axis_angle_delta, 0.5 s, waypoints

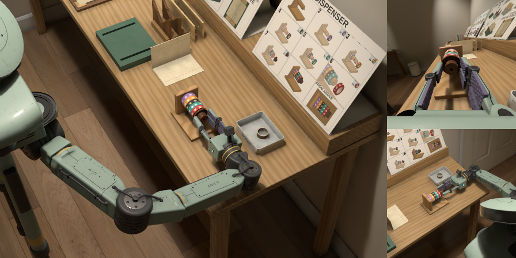R 699 -122 75, 4 100 0, 99 -4 -13, 37. Base. Camera -11 -1215 1571, 34 55 -76, 85 -53 -1

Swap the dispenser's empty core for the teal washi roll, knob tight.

position: 0.0 0.0 0.0; rotation: -0.03 -1.00 0.00 19.2; gripper: 1.3
base: 0.0 0.0 0.0
